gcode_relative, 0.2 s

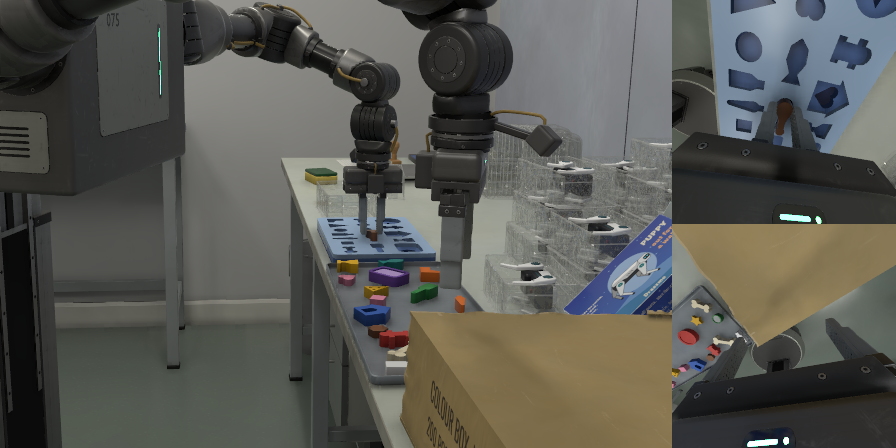R 582 -206 204, 0 0 -100, 0 -100 0, 110. L 346 607 43, 0 0 -100, 94 33 0, 21. Camera 656 -1138 452, -21 95 -22, 98 22 2

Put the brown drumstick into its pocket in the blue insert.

T1 G91 G1 X0.0 Y-0.1 Z0.0
T2 G91 G1 X0.0 Y0.1 Z-1.8 A-0.1 B0.0 C-0.5 S30.6
